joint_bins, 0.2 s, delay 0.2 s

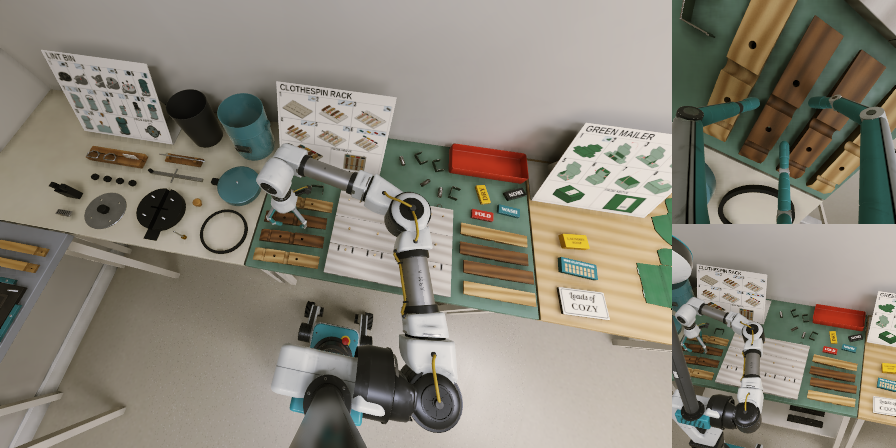R joints 103 -7 -90 70 -86 90 75, 492 237 853, 0 1 -100, -100 -5 0, 76, tips 0 -44 200, 39 22 200, -38 23 199. Torso joints 227. Base. Camera 174 9 1722, 35 7 -93, 18 -98 0

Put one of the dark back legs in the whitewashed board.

128 128 128 128 128 128 128 111 128 128 128 128 128 128 128 128 128 128 128 128 128
